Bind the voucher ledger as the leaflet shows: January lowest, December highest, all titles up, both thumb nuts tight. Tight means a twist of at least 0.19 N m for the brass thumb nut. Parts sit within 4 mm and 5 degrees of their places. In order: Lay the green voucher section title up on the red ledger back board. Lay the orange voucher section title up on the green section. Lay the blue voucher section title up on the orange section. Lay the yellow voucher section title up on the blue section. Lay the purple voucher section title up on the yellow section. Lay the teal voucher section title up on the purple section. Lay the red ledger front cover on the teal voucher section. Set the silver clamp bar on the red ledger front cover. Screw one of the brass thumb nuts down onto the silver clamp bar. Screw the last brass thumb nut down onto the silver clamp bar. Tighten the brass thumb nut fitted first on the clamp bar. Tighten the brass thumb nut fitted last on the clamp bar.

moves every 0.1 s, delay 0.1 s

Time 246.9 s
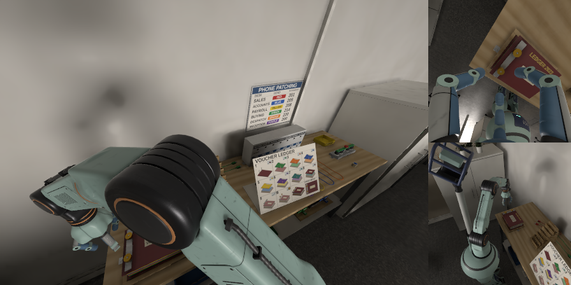C535 R411633298499600500586501552060t500462646i533519646m467519647e487538274

hold
hold
hold
hold
hold
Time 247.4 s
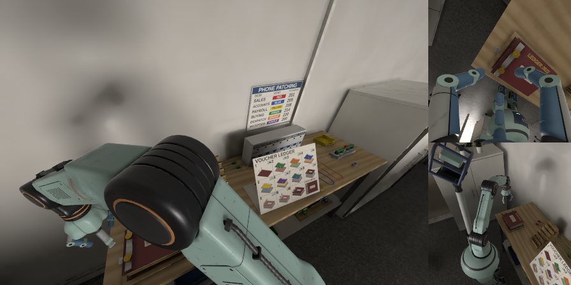C535 R410631298500600500586500552060t500462646i533519646m467519647e487539274

hold
hold
hold
hold
hold
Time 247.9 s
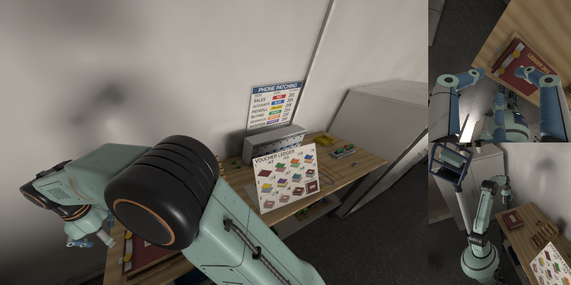C535 R410631298500600500586500552060t500462646i533519646m467519647e487539274

done
